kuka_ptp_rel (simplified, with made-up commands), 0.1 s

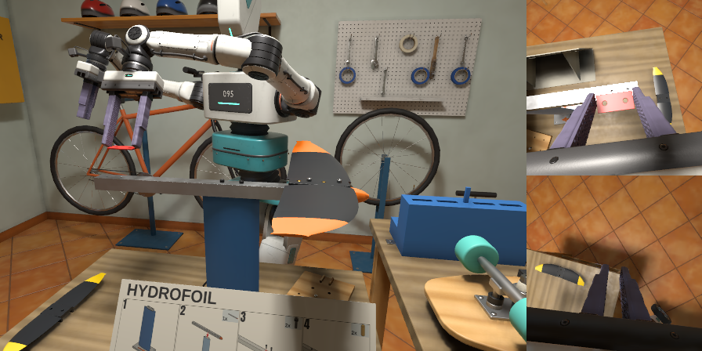R joints 118 72 -88 108 -88 101 92, 457 -391 483, 33 -7 -94, -80 -55 -24, 18. L joints 110 14 -92 79 -101 98 92, 588 95 463, 44 25 -86, 50 -86 0, 59. Torso joints 378. Base. Camera 952 786 588, -76 -60 -27, -62 78 1

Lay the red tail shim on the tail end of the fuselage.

R: PTP_REL {A1 0.01, A2 0.06, A3 0.01, A4 0.03, A5 0.01, A6 0.00, A7 -0.03}
L: PTP_REL {A1 -0.84, A2 0.03, A3 -0.47, A4 0.54, A5 -0.62, A6 -0.66, A7 0.72}
L: GRIP(57.2)
